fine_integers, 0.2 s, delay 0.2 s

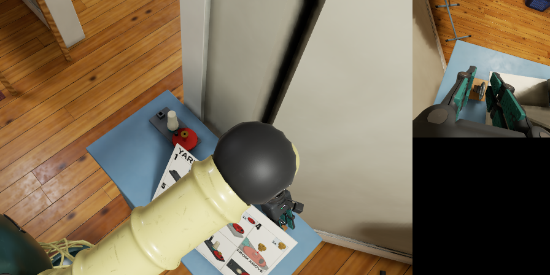R 659 -515 76, -12 -50 -86, -98 22 1, 30. Camera 298 -434 1167, 38 24 -89, 59 -80 4
65925,-51454,7622,16782,-20875,4511,3015

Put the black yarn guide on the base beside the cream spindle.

65971,-51463,7040,16808,-20878,4536,3017
